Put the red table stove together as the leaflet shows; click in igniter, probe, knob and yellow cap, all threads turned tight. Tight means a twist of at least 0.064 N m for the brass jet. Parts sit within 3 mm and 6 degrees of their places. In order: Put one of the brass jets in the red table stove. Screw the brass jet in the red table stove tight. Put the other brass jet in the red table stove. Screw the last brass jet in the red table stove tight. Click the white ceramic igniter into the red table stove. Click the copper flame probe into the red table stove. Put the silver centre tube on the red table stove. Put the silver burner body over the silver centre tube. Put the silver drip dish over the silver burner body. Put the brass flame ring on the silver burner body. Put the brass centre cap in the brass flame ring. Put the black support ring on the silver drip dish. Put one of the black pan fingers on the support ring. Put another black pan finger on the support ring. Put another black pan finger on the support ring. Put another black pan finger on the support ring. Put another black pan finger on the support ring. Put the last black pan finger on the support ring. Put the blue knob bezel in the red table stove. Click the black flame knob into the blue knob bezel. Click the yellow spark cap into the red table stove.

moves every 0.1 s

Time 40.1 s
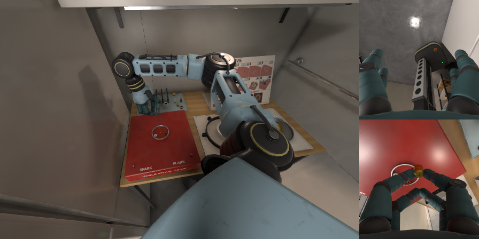C547 R473592353528596499546487588009t519487631i519513631m481506629r481495629e534541349 L407561163499600492472508596112t519566631i519434631m481434631r481566631e466531125 E450547

R518514486500443500500m500484493r500515492e519502500
R517514486500443500500
R516515486500443500500
R516515485500443499500
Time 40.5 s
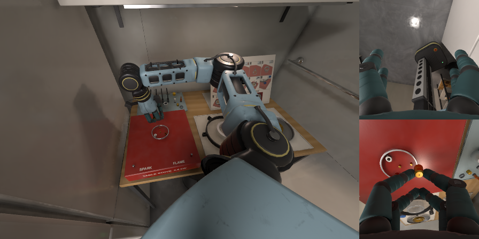C547 R478596349523596516487487598009t519487631i519513631m481506629r481495629e540542349 L407560163499600492472507596112t519566631i519434631m481434631r481566631e466531125 E450547

R516517483500444499500
R516518482500446499500
R513515484499458500500
R508509489499473500500
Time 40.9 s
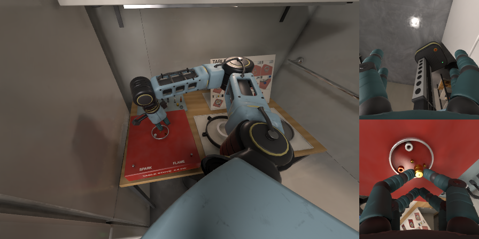C547 R482601344512596526438487578009t519487631i519513631m481506629r481495629e548544349 L407560163499600492472508596112t519566631i519434631m481434631r481566631e466531125 E450547

hold
hold
R501500499
hold
hold
